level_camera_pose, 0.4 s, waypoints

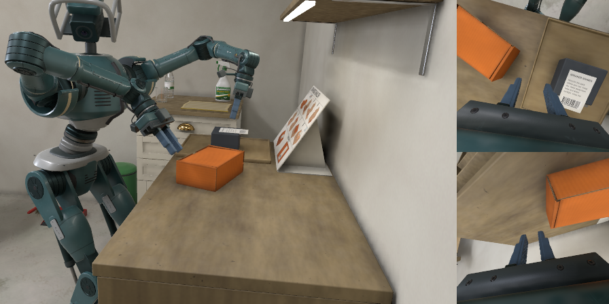R -136 319 1101, 64 72 -28, 41 0 91, 22. L 33 279 1444, -22 97 -14, 1 14 99, 46. Base. Camera 449, 2 28 96, 100 -5 0
R466580525564572472541500591022 L508570611478597486501514599046 B500500500

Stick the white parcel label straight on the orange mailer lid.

L515569624471594483449500586046
